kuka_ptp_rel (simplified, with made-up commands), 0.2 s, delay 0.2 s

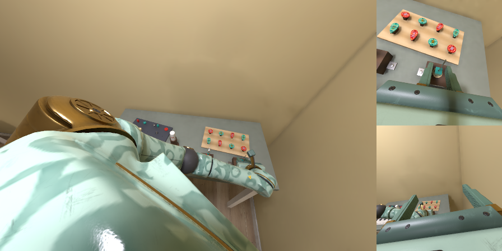R joints -18 33 37 141 -102 63 -49, 355 -279 444, 75 66 -7, 66 -75 1, 110. L joints 33 -3 -66 64 16 -109 -44, 476 58 64, 57 46 -68, 62 -78 0, 30. Torso joints 531. Base. Head 45 50. Camera 74 54 685, 45 46 -77, 71 -70 0

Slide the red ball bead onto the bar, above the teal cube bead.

L: PTP_REL {A1 -0.51, A2 0.64, A3 2.99, A4 5.83, A5 1.41, A6 -5.47, A7 -1.47}
